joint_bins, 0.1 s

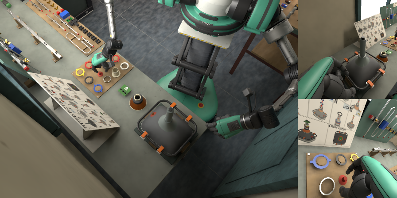R joints 37 87 -64 116 32 -68 111, 392 -462 53, 1 2 -100, 49 -87 -1, 21, tips 15 22 124, 15 72 125, 6 43 74, -10 40 66, -21 39 60. L joints 57 53 -39 92 98 -74 -2, 518 191 262, -29 -37 -88, -80 61 0, 21, tips 15 -21 125, 15 -72 125, 6 -43 74, -10 -40 66, -21 -39 60. Torso joints 267. Base. Camera 932 95 1152, -40 -19 -90, -42 91 0

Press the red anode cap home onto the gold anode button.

127 129 128 126 128 129 128 55 128 128 128 128 128 128 128 128 128 128 128 128 128 128 128 127 129 129 128 130 127 127 57 128 128 128 128 128 128 128 128 128 128 128 128 128 128 128 128 128 128 128
